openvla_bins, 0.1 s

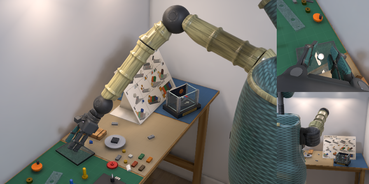R -294 232 1671, -61 77 21, -33 -48 81, 42. Base. Camera 1116, 0 -86 -52

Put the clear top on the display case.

128 131 130 128 128 128 96 128 128 128
